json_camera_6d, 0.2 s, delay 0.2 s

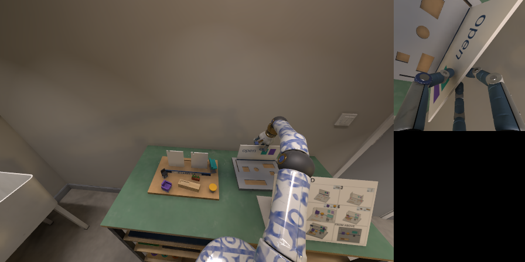R 432 104 894, 0 58 82, 1 -82 58, 24, tips 0 -20 147, 18 10 146, -17 10 146. Base. Camera 1621, 0 -81 -58
{"arm": {"position": [0.432, 0.104, 0.894], "rotation": [-1.000, -0.013, 0.007, 0.014, -0.817, 0.577], "gripper": 0.024, "thumb": [0.000, -0.020, 0.147], "index": [0.018, 0.010, 0.146], "middle": [-0.017, 0.010, 0.146]}, "base": [0.000, 0.000, 0.000]}

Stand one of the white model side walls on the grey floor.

{"arm": {"position": [0.432, 0.088, 0.883], "rotation": [-1.000, -0.013, 0.007, 0.014, -0.817, 0.577], "gripper": 0.033, "thumb": [0.000, -0.025, 0.147], "index": [0.022, 0.012, 0.146], "middle": [-0.021, 0.012, 0.146]}, "base": [0.000, 0.000, 0.000]}
